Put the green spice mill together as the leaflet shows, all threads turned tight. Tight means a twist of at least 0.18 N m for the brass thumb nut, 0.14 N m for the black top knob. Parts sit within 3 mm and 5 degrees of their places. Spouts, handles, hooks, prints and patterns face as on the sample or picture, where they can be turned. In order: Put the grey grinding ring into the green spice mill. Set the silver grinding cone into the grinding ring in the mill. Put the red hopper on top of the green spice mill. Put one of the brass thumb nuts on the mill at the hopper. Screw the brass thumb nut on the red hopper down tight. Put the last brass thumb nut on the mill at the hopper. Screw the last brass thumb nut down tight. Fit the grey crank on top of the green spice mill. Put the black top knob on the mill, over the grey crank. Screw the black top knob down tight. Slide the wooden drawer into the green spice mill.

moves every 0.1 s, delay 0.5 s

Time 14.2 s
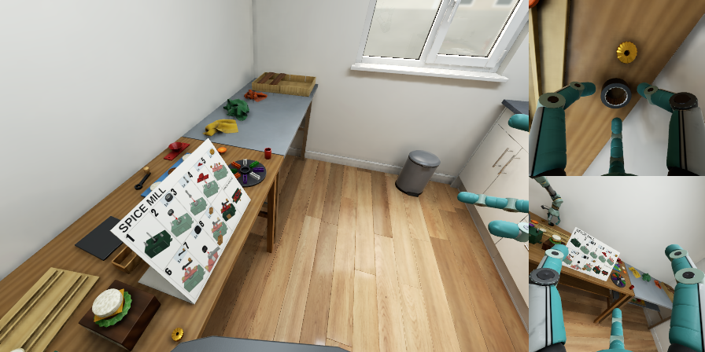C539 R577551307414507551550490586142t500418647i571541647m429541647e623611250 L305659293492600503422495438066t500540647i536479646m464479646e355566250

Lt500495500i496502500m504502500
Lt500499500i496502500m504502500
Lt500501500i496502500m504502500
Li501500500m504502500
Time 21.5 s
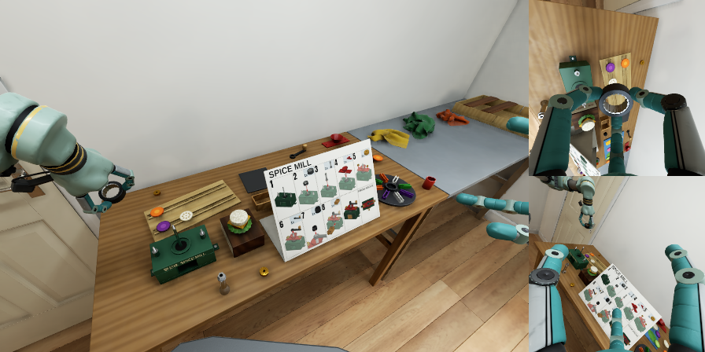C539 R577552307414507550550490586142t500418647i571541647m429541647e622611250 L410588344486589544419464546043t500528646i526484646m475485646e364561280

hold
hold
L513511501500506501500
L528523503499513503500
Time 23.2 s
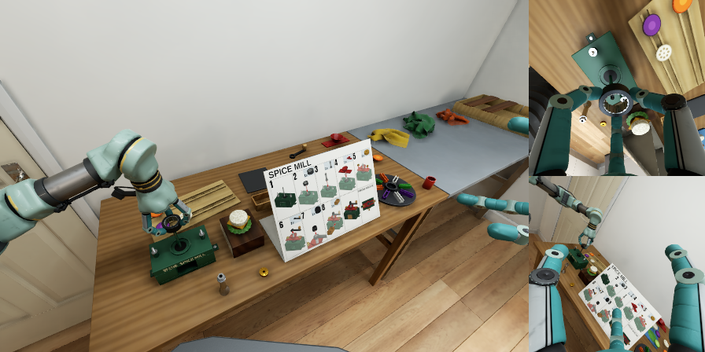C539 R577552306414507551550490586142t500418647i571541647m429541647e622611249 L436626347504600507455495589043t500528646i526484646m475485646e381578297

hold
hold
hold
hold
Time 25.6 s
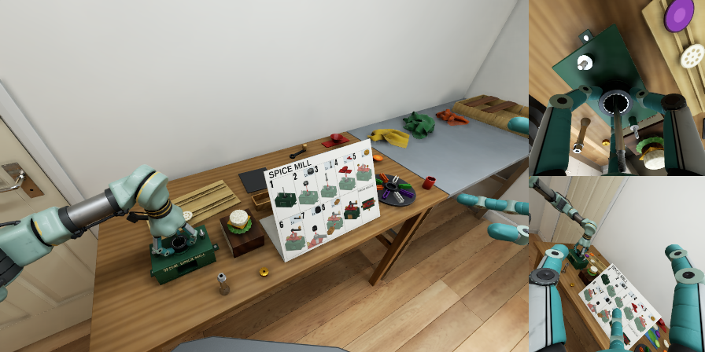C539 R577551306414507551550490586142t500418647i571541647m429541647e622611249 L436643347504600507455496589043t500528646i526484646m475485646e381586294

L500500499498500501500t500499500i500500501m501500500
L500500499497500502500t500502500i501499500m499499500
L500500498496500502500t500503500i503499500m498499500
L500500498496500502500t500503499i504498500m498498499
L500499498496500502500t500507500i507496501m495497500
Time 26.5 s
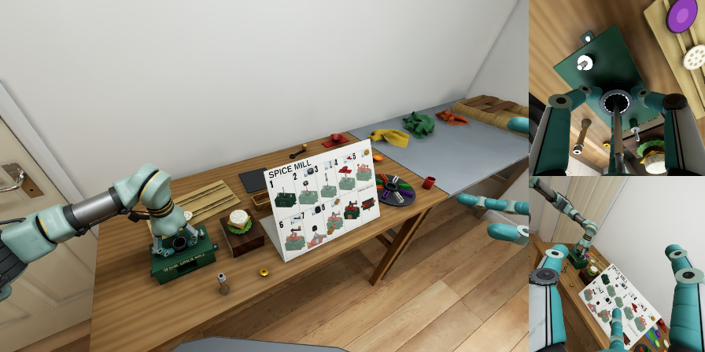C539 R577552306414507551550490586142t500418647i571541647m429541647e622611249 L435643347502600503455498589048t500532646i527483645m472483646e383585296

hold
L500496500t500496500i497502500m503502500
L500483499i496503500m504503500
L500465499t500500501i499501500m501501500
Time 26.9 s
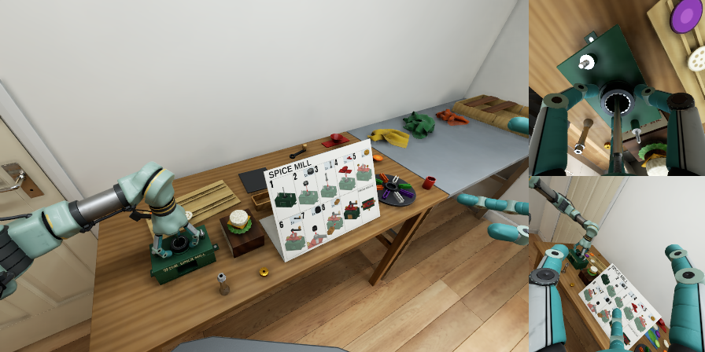C539 R577551306414507551550490586142t500418647i571541647m429541647e622611249 L436643346500600500455500589060t500538646i533481646m467481646e384585298

L499446499t500493498i490506497m510506497
L500436498501502500500t500498500i499501500m501501500
L505436494507512501500t500492498i491505498m509505498
L513445488513523503500t500502501i503498501m497498501
L525469478518531504500i503498501m497498501
L536494470518534504500
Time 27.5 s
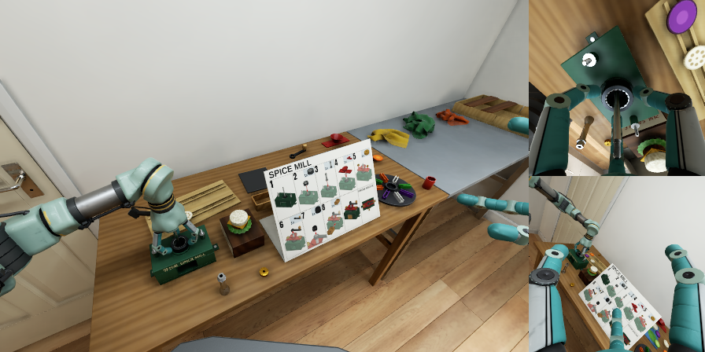C539 R577552306414507551550490586142t500418647i571541647m429541647e622611249 L436637346501600500455500589054t500535647i530483646m470483646e383580299

L545515466515537504500e510516506
L548523467510538505500e519520513
L548525468501538505500e526518519
L544525469491535506500e533512524
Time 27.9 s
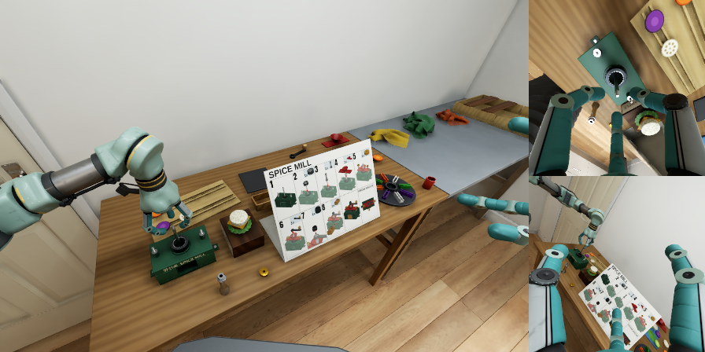C539 R577551306414507551550490586142t500418647i571541647m429541647e622611249 L438616345499599510470490595043t500531646i525486645m475486645e381569300

L539526471483532506500
L533526474481528506500
L524527480484522505500
L515526487489516503500
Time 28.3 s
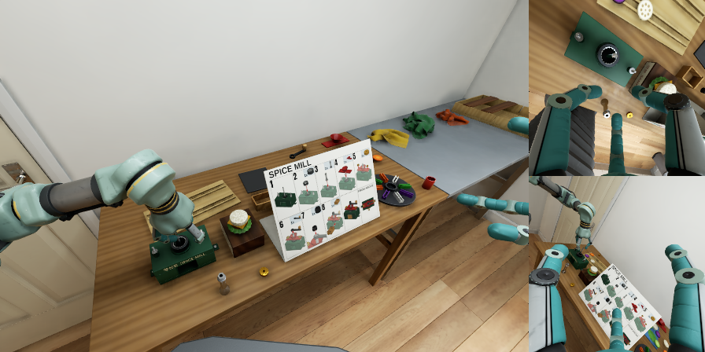C539 R577551307414507551550490586142t500418647i571541647m429541647e622611250 L453620335502596527514473595050t500533647i529484646m472484646e386574303

L506519493494509501500
L501509497
hold
L499499499500500500500
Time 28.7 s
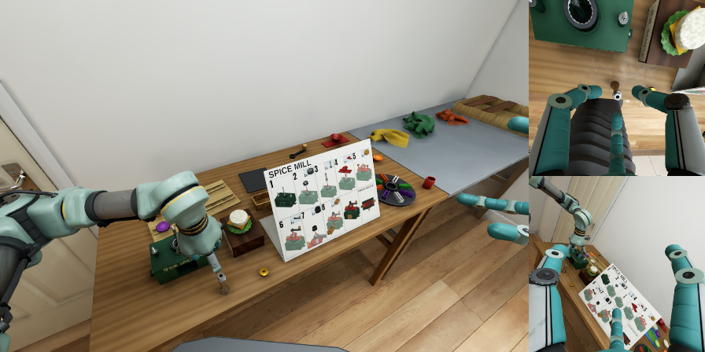C539 R577551306414507551550490586142t500418647i571541647m429541647e622611249 L467630324502600508550492586050t500533647i529484646m472483646e397577311

hold
L499500499t500496500i497502500m503502500
L499508500t500495500i496502500m504502500
L500516500t500495500i496502500m504502500
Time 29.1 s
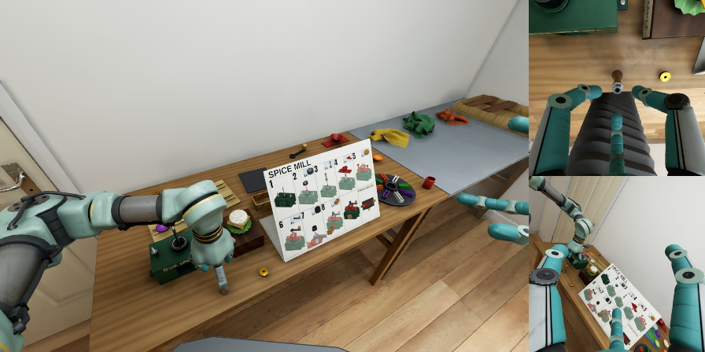C539 R577551306414507551550490586142t500418647i571541647m429541647e622611249 L469636322500600500559500580050t500533647i529484646m472483646e400580312

L499523500t500495500i496502500m504502500
L500524500500500500500t500495500i496502500m504502500
L499521500t500495500i496502500m504502500
L499516499t500495500i496502500m504502500
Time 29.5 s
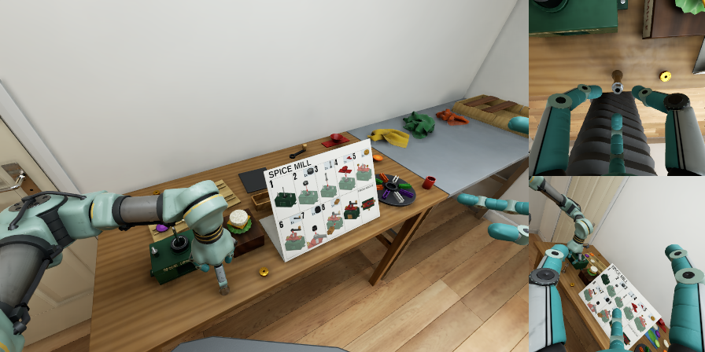C539 R577551306414507551550490586142t500418647i571541647m429541647e622611249 L469636322500600500559500580047t500531647i528484646m473484646e400580312

L499509499t500495500i496502500m504503500
Lt500495500i496502500m504503500
Lt500495500i496503500m504503500
Lt500495500i496503500m504502500
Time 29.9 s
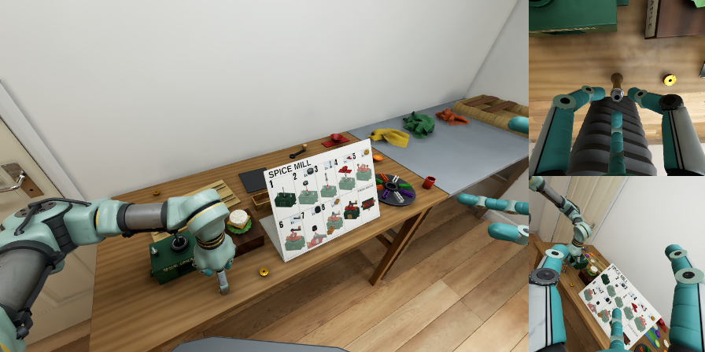C539 R577551306414507551550490586142t500418647i571541647m429541647e622611249 L470644322500600500559500580036t500525647i523487646m477487646e401585310

Lt500495500i496503500m504502500
Lt500501500i496502500m504502500
Lt500497498i497502498m503502498
Lt500494497i493504496m507504496
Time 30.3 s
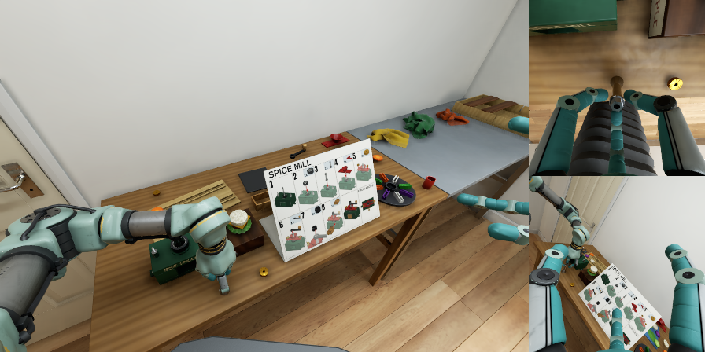C539 R577551306414507551550490586142t500418647i571541647m429541647e622611249 L470647322500600500559500580025t500519647i518489646m482490646e401586310

Lt500489495i490506494m511506494
Lt500491496m510506495
hold
Li490506495
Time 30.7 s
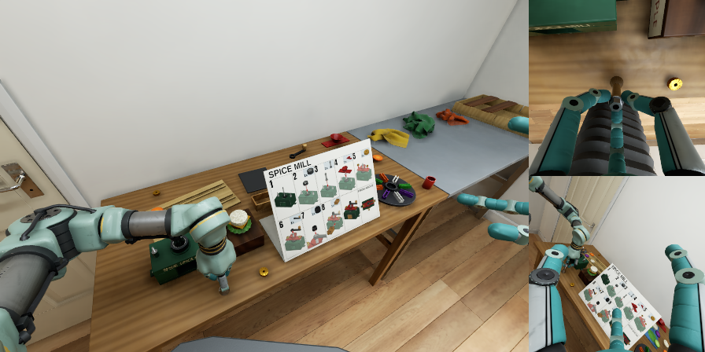C539 R577551306414507551550490586142t500418647i571541647m429541647e622611249 L470647322500600500559500580020t500517647i516491647m484491647e400586310

hold
L499496499
L499485499501500500500
L497471501504501499500
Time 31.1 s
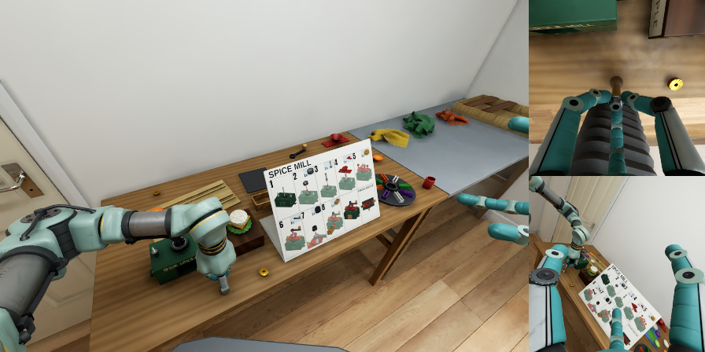C539 R577551306414507551550490586142t500418647i571541647m429541647e622611249 L470647322500600500559500580017t500515646i515491646m485491646e401586310

L491455507513503497500
L482446513521506496500
L472440520521508498500
L465438524517510501500
L462436526512510503500
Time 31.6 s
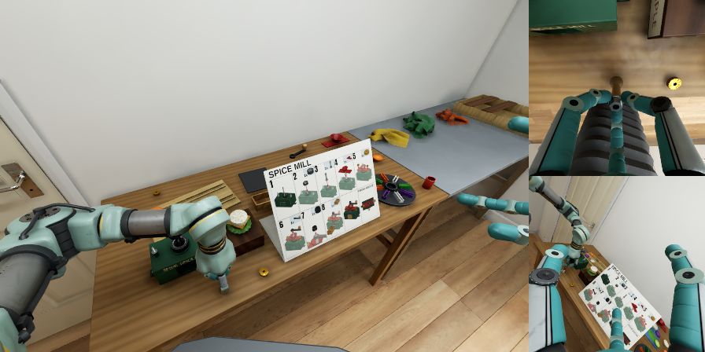C539 R577551306414507551550490586142t500418647i571541647m429541647e622611249 L470644323500600501560499580017t500515646i515491646m485491646e400584310

L461435525510510505500
L460436524505510506500
L458440524499510507500
L455457527486509506500
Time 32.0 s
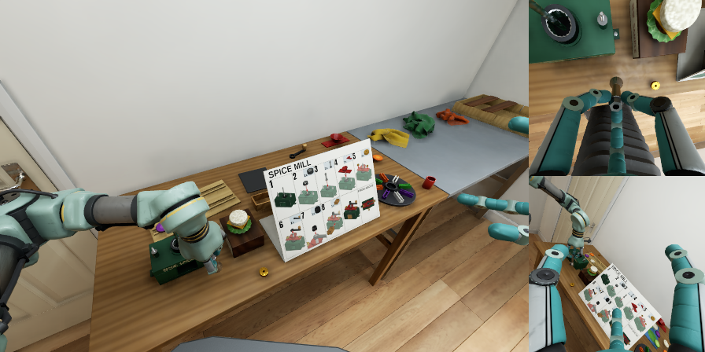C539 R577551306414507551550490586142t500418647i571541647m429541647e622611249 L462624330504597523566480573017t500515646i515491646m485491646e390571308

L455476530476508504500
L466498524474506501500
L481511514480505499500
L493513504489503499500
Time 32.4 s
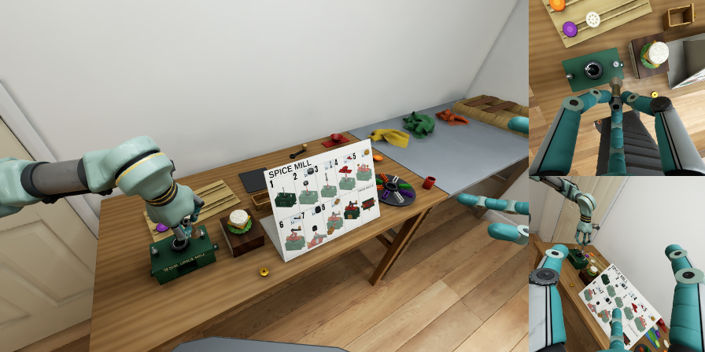C539 R577551306414507551550490586142t500418647i571541647m429541647e622611249 L448603339501595530575479562017t500515646i515491646m485491646e381555301

hold
hold
L500498498501500501500
hold
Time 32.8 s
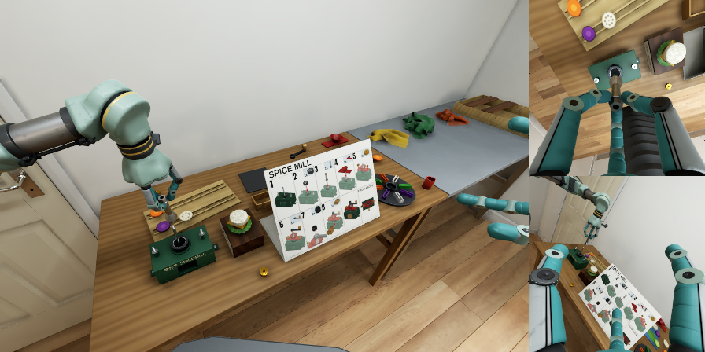C539 R577551307414507551550490586142t500418647i571541647m429541647e622611249 L436599347500600504581498559017t500515646i515491646m485491646e381549301

hold
L501501499500497500500
L501502499501494500500
L501502498501493500500
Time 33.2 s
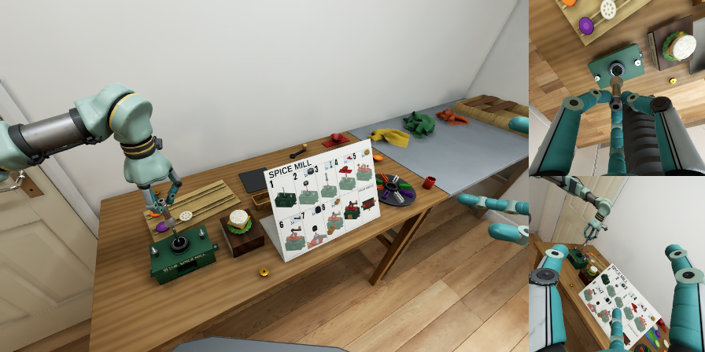C539 R577551306414507551550490586142t500418647i571541647m429541647e622611249 L435601346500600500581500558017t500515646i515491646m485491646e381550301

L501502498501494500500
L500504498501496500500
L500506499
L500508499
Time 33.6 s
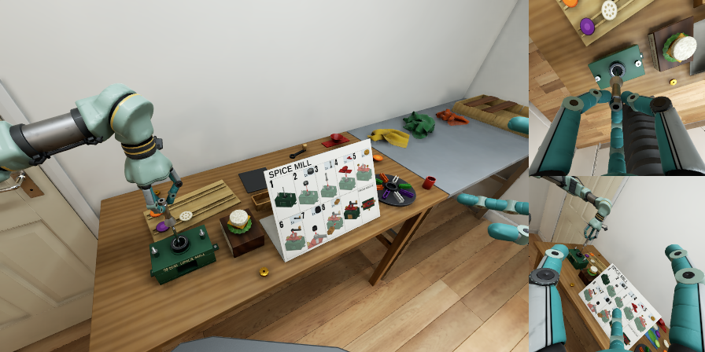C539 R577551306414507551550490586142t500418647i571541647m429541647e622611249 L436602347500600500580500560017t500515646i515491646m485491646e382550302

L500509499i490507494m509507495
L500512499
L499515498
L499519498
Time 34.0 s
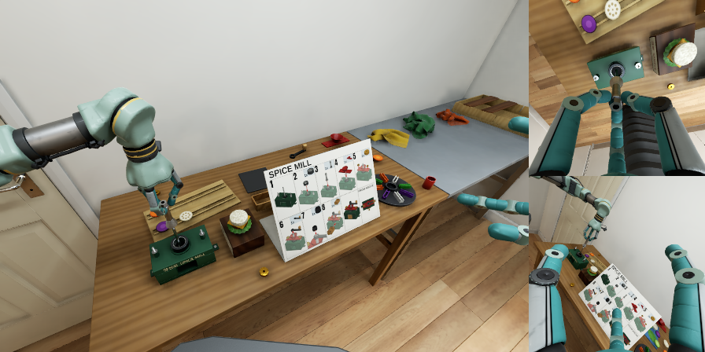C539 R577551306414507551550490586142t500418647i571541647m429541647e622611249 L436604346500600501576500565017t500515646i515491646m485491646e381552302

L499523498
L500527499
L500529499
L500528499
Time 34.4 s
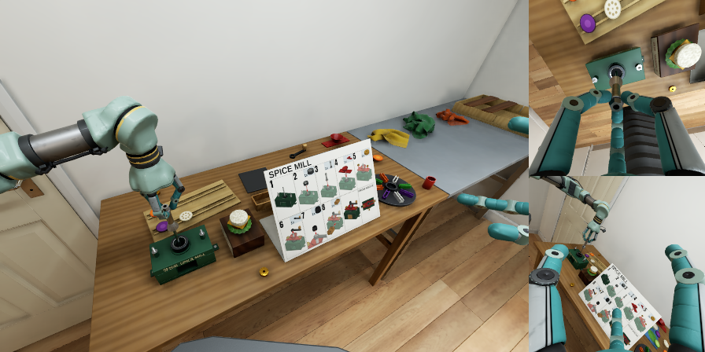C539 R577551306414507551550490586142t500418647i571541647m429541647e622611249 L436608347500600501576499565017t500515646i515492646m485492646e381554302

L499526499
L499522499
L499518499
L500513498m510504495
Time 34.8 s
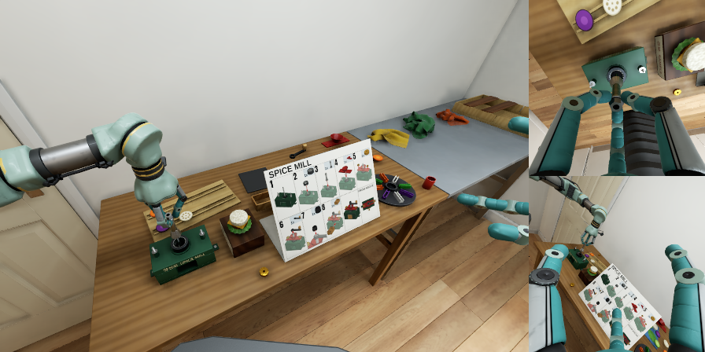C539 R577551306414507551550490586142t500418647i571541647m429541647e622611249 L436617347500600501576499565017t500515646i515492646m485492646e381559301

L500509499
L500506499
L499503499
Li490507495m509503496
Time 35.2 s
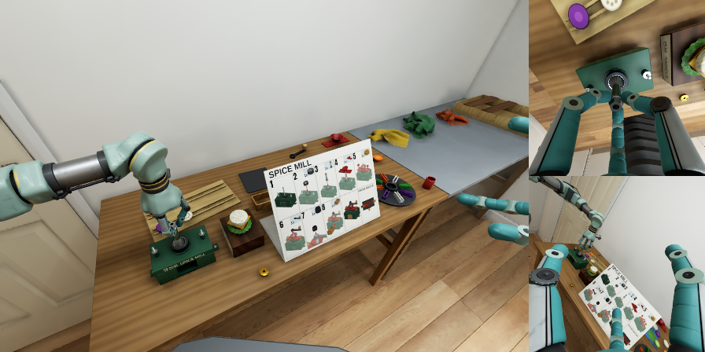C539 R577551306414507551550490586142t500418647i571541647m429541647e622611249 L436626346500600501576500565017t500515646i515492646m485493646e381564301

hold
hold
L499500499499500500500t500496498i494503497m504502498
Lt500501500i499500500m500501500
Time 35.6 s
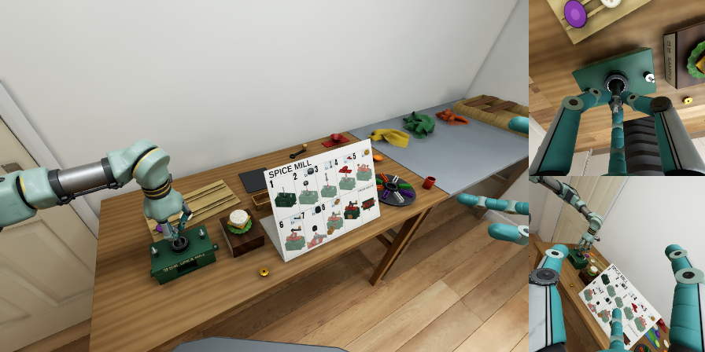C539 R577551306414507551550490586142t500418647i571541647m429541647e622611249 L436629347500600501576499565017t500515646i516492646m485493645e382565301

L498500500t500502500i501499500m498500500
L498500500499500500500t500503500i502499500m498499500
Lt500503500i503498500m497498500
Lt500506500i504497500m496497500
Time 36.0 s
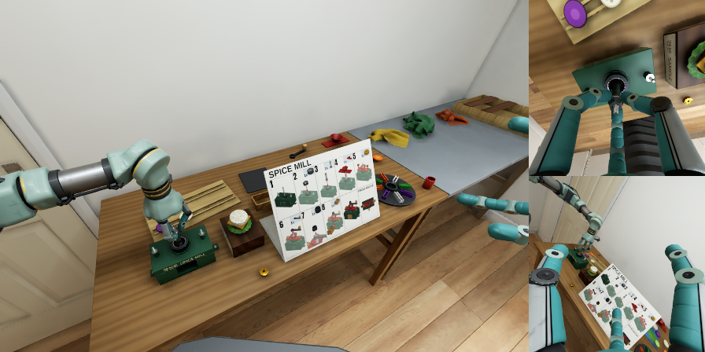C539 R577551306414507551550490586142t500418647i571541647m429541647e622611249 L436629347500600501576499565017t500515646i516492646m486492646e381565301

Li502498500m496496500
Li501498500m498497500
hold
L500495499t500505500i504497500m496497500
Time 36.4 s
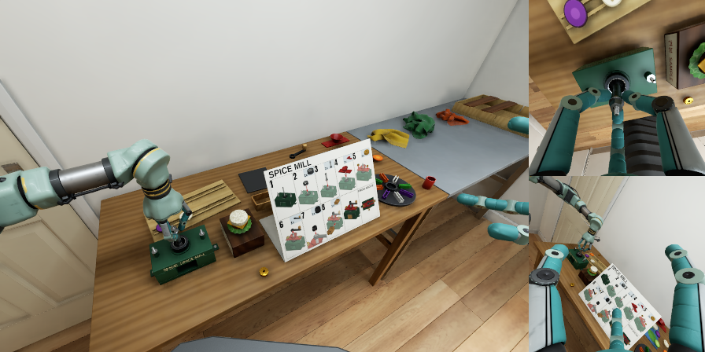C539 R577551306414507551550490586142t500418647i571541647m429541647e622611249 L435629347500600500576500565023t500518646i518491646m483492646e382565301

L499481499t500513500i511493500m489494500
L498465498502497500500t500521500i518490500m482490500
L495460497509488500500t500525500i522487500m478487500
L492464496516477499500t500522500i521488500m479488500e484495484
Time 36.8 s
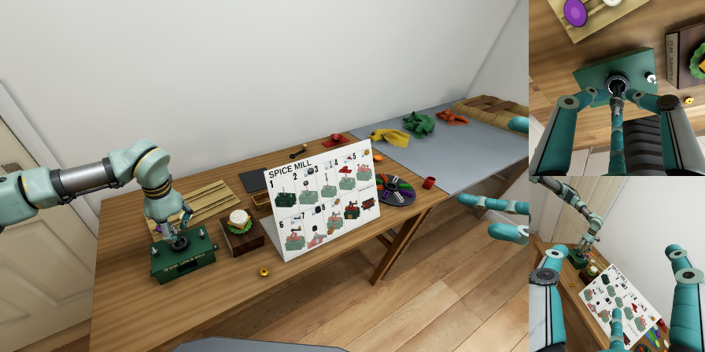C539 R577551306414507551550490586142t500418647i571541647m429541647e622611249 L435629347500600500576500565031t500523646i520488646m480488646e382565301

L487471496517467498500i514492500m486492500
L484473496512461497500
L482475497506458495500
L481475498503457494500
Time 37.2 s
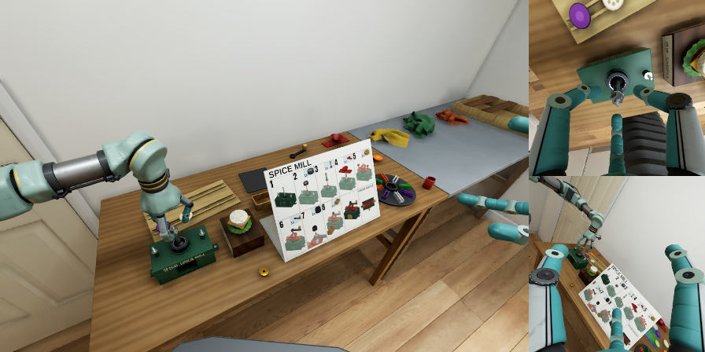C539 R577551306414507551550490586142t500418647i571541647m429541647e622611249 L435620347499600503574499568069t500544647i536479647m464479646e380561300

L481476498502457493500
L480476497501457493500
L480477496501457493500
L480476496501457493500
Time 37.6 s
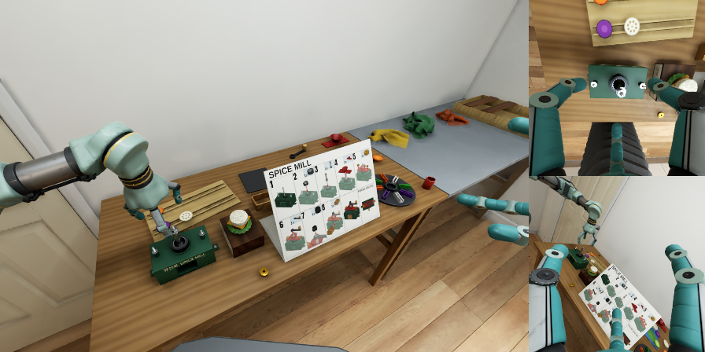C539 R577551306414507551550490586142t500418647i571541647m429541647e622611250 L431612346498598518544485588098t500557647i549472647m451472646e376561296

L480476497502458493500
L479476497502458493500
L479477497502460494500
L481478497502463494500
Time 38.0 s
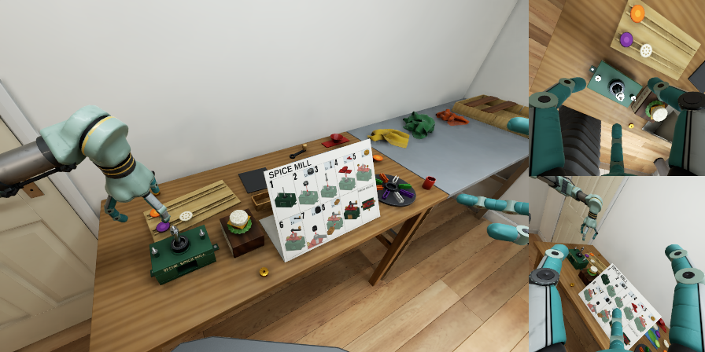C539 R577552306414507551550490586142t500418647i571541647m429541647e622611249 L423603346496598518487481597099t500557647i550471647m450471646e372559291

L484481497501469495500
L487485498501476496500
L492491498500486498500
hold
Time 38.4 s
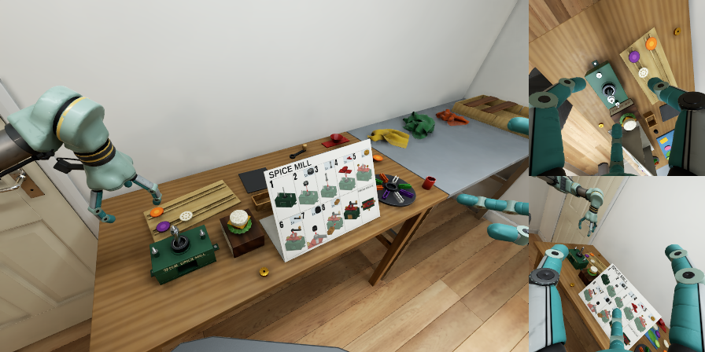C539 R577552306414507551550490586142t500418647i571541647m429541647e622611249 L416595345495598519440482578099t500557647i550471647m450471646e370557288

hold
hold
hold
hold
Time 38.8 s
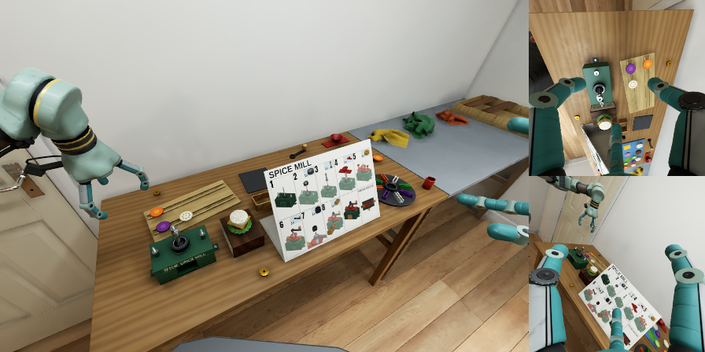C539 R577552307414507551550490586142t500418647i571541647m429541647e622611249 L412590345494598518418485555099t500557647i550471647m450471646e368556286

hold
L501499499
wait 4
B505496496
B513488490
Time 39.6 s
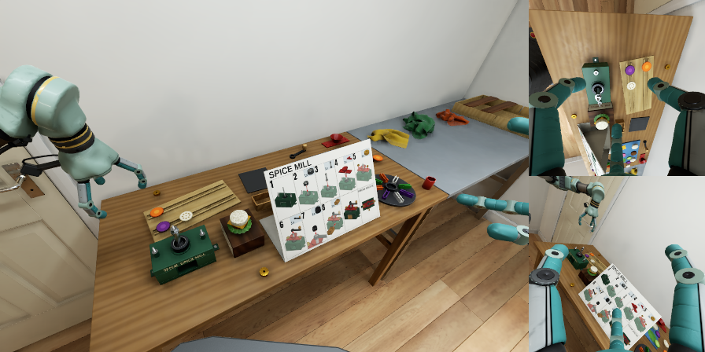C539 R577552306414507551550490586142t500418647i571541647m429541647e622611249 L412590345494598518417485554099t500557647i550471647m450471646e369555286

B523477483
B531468476
L508498504500500501500 B538461470
L506498502 B543456466
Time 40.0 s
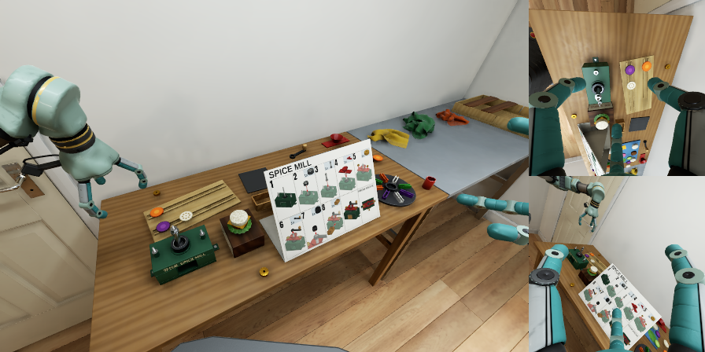C539 R577551307414507551550490586142t500418647i571541647m429541647e623611250 L412590345494598518417485554099t500557647i550471647m450471646e369555287

B547452464
B548451462
B547452463
B544455465
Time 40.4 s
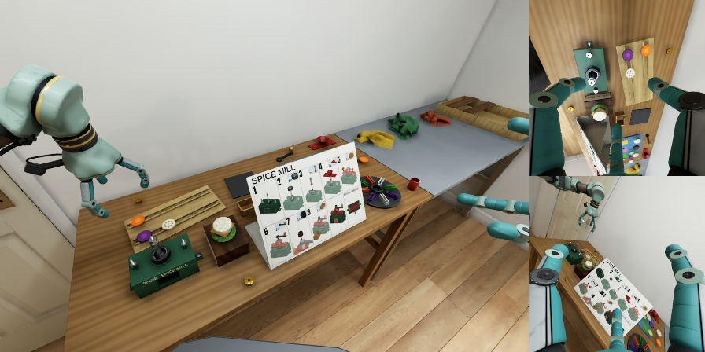C539 R578551307414507551550490586142t500418647i571541647m429541647e624612250 L413590345495598518417486555099t500557647i550471647m450471646e371555288

B540459469
B534466473
B526474479
B517484486
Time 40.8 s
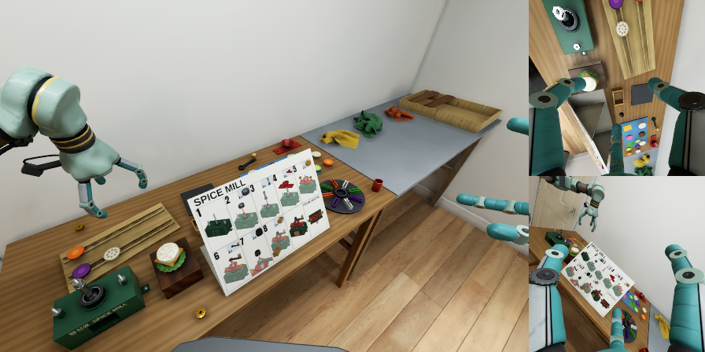C539 R577552306414507551550490586142t500418647i571541647m429541647e622611249 L411590344494598518417485554099t500557647i550471647m450471646e368555286

B508493494
B506496496
B512493493
B522487486
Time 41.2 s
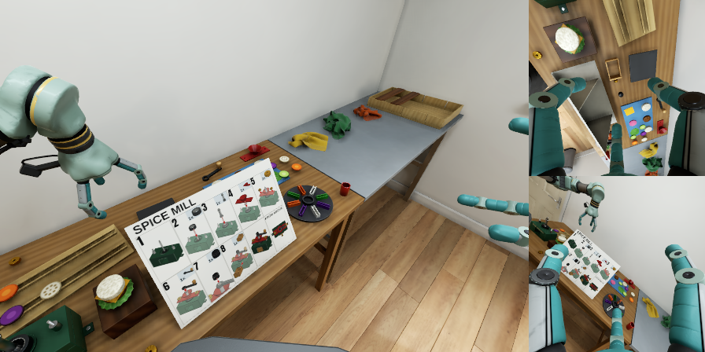C539 R577552306414507550550491586142t500418647i571541647m429541647e620611248 L411590344494598518417485554099t500557647i550471647m450471646e366555284

B532482480
B541476475
B548472471
B552469468
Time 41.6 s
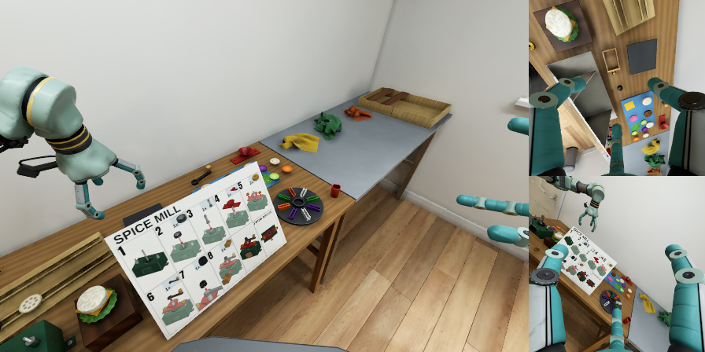C539 R577551306414507551550489586142t500418647i571541647m429541647e623612251 L411590344495598519417485554099t500557647i550471647m450471646e370556287

B554468466
B554468466
B553468467
B550470468
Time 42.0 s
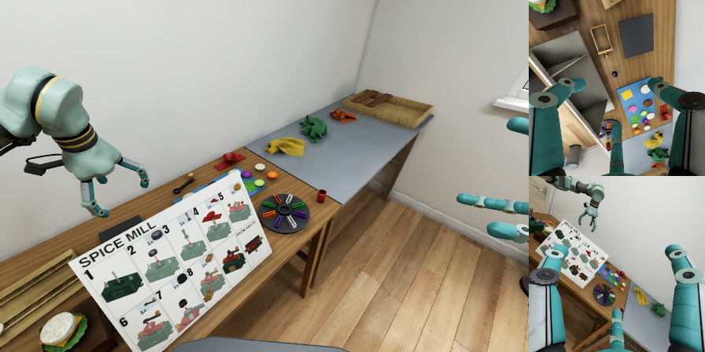C539 R578552307414507551550491586142t500418647i571541647m429541647e623611250 L412590345494598518417485554099t500557647i550471647m450471646e370555288

B545473471
B539477475
B531482481
B523487486
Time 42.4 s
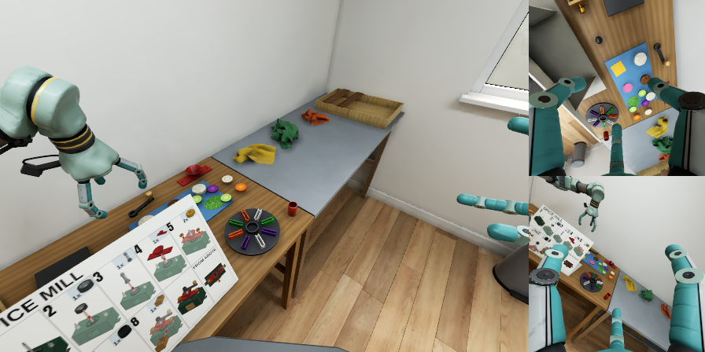C539 R577551306414507551550490586142t500418647i571541647m429541647e622611249 L412590344494598518417485554099t500557647i550471647m450471646e369555286

B512493492
B506497496
B507498496
B516496491
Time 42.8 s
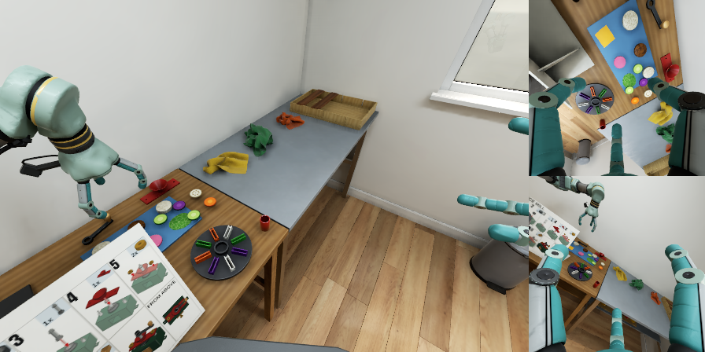C539 R577552306414507550550491586142t500418647i571541647m429541647e621611248 L411590344494598518417485554099t500557647i550471647m450471646e367555284

B526493485
B536490480
B543488476
B549486473
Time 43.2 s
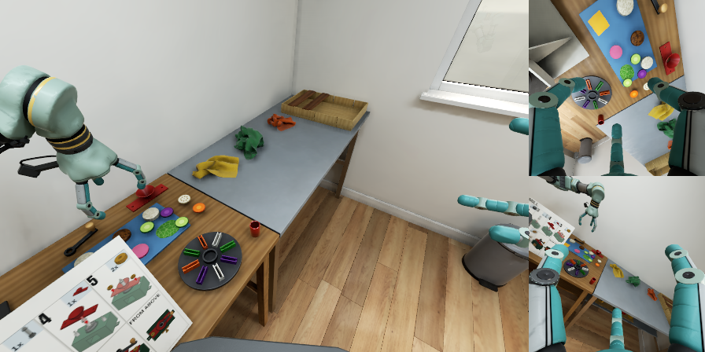C539 R577551306414507550550490586142t500418647i571541647m429541647e622612250 L411590344494598518417485554099t500557647i550471647m450471646e368555286

B552485471
B555485469
B555485468
B554484468
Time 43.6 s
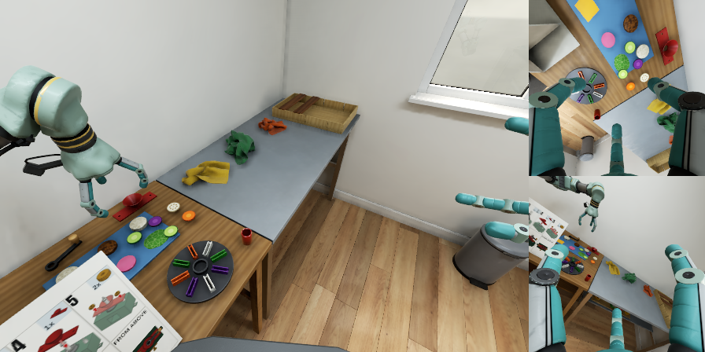C539 R577551307414507551550490586142t500418647i571541647m429541647e623611251 L412590346494598518417485554099t500557647i550471647m450471646e370556288

B552484470
B549486472
B544488475
B537490479
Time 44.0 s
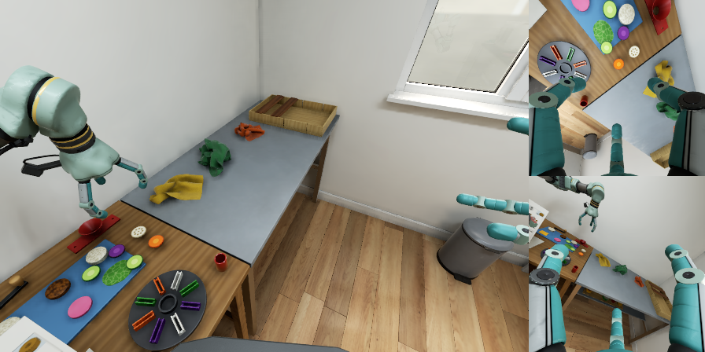C539 R577551306414507551550490586142t500418647i571541647m429541647e622611249 L412590345494598518417485554099t500557647i550471647m450471646e369555286

B529492484
B520495489
B510497494
hold
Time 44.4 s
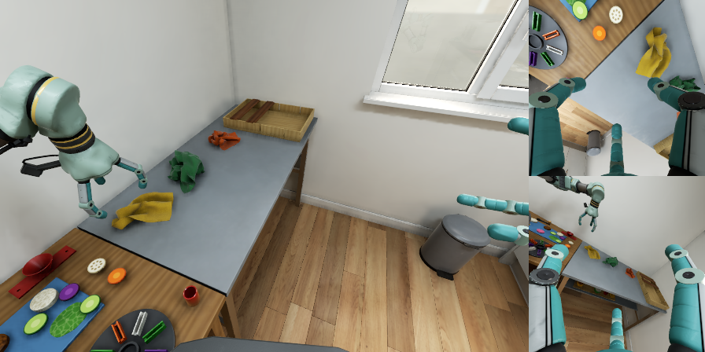C539 R577552306414507551550491586142t500418647i571541647m429541647e621611248 L411590344494598518417485554099t500557647i550471647m450471646e368555285

hold
hold
hold
hold
